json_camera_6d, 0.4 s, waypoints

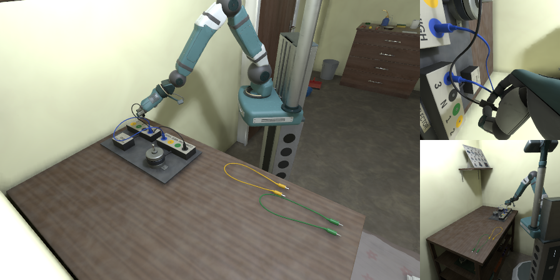R -317 -121 1071, -63 38 68, -49 49 -72, 2, tips 18 33 107, 19 55 109, 6 45 63. Base. Camera 667, -2 -80 -60
{"arm": {"position": [-0.317, -0.121, 1.071], "rotation": [0.605, 0.787, 0.121, -0.490, 0.487, -0.723], "gripper": 0.002, "thumb": [0.018, 0.033, 0.107], "index": [0.019, 0.055, 0.109], "middle": [0.006, 0.045, 0.063]}, "base": [0.000, 0.000, 0.000]}

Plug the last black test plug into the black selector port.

{"arm": {"position": [-0.332, -0.085, 1.094], "rotation": [0.602, 0.789, 0.127, -0.485, 0.488, -0.726], "gripper": 0.000, "thumb": [0.018, 0.039, 0.104], "index": [0.021, 0.046, 0.105], "middle": [0.006, 0.045, 0.063]}, "base": [0.001, 0.000, 0.000]}
